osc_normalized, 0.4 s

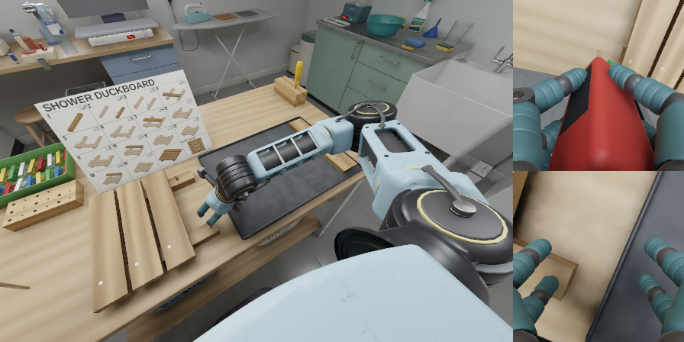R 396 -79 57, 34 19 -92, 38 -92 -5, 77, tips 19 -47 131, 19 46 131, -19 46 132, -19 -46 129. L 389 321 262, 0 0 -100, 20 -98 0, 15, tips 22 15 128, 19 -16 130, -19 -15 129, -19 18 131. Base. Head -32 52. Camera 114 -40 554, 53 -33 -78, -52 -85 0

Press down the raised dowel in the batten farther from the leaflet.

[-0.001, -0.003, 0.067, 0.000, 0.000, 0.000, -0.39, 0.000, 0.000, 0.000, 0.000, 0.000, 0.000, 0.000, 0.000, 0.000, 0.000, -0.007, 0.010, 0.001, -0.002, 0.000, 0.000, 0.000, 0.000, 0.99, 0.001, -0.001, 0.006, 0.000, 0.000, 0.000, 0.000, 0.000, 0.000, 0.000, 0.000, 0.000, 0.000, 0.000, 0.000, 0.000, 0.000]
